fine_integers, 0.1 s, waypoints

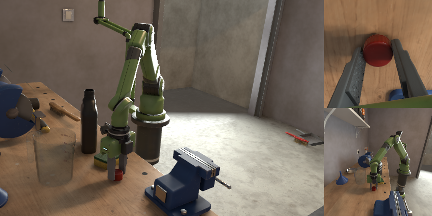R 333 289 15, 0 0 -100, -95 -30 0, 38. Camera 796 1043 551, -60 -73 -32, -79 61 9
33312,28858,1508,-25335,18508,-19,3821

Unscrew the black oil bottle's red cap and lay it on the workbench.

33296,28869,491,-25330,18492,-25,116
